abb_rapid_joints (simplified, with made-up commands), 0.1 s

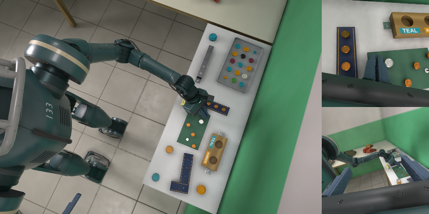R joints 20 24 14 133 -72 85 -23, 337 -130 1173, 13 99 -8, 99 -13 -3, 110. L joints 14 36 -12 94 -137 59 -6, 556 315 824, 63 -20 -75, -30 -96 1, 4. Torso joints 408. Base. Camera 448 52 1847, -8 21 -97, 92 38 0
T_ROB_R: MoveAbsJ [20.4,23.7,14.4,132.8,-71.7,84.9,-22.5], v10, fine, tool0;
T_ROB_R: g_MoveTo 110.0;
T_ROB_L: MoveAbsJ [14.3,36.2,-12.2,93.9,-137.2,58.7,-5.6], v10, fine, tool0;
T_ROB_L: g_MoveTo 3.8;
Set_torso [408.2];
Set_base [0.0,0.0,0.0];

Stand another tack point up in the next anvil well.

T_ROB_L: g_MoveTo 0.1;
Set_base [0.1,0.1,0.0];
